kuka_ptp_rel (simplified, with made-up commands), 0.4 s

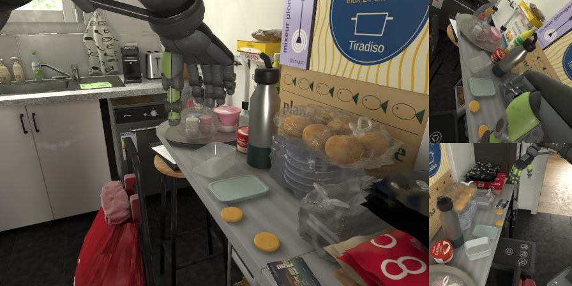R joints 145 -6 -95 96 -108 94 89, 316 -443 1204, 0 0 -100, 100 0 0, 83, tips 16 -2 113, 25 100 110, 7 102 114, -11 102 110, -29 98 91. Torso joints 777. Camera -66 -634 1320, 86 34 -38, 37 -93 0

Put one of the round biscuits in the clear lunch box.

PTP_REL {A1 0.01, A2 0.01, A3 0.00, A4 -0.07, A5 -0.02, A6 0.05, A7 0.05}
GRIP(71.2)
SET_index({index_x -6.2, index_y 0.0, index_z 0.0})
SET_middle({middle_x -1.0, middle_y -41.2, middle_z -13.0})
SET_ring({ring_x -2.0, ring_y -33.0, ring_z -1.0})
SET_little({little_x 1.0, little_y -19.0, little_z 6.0})
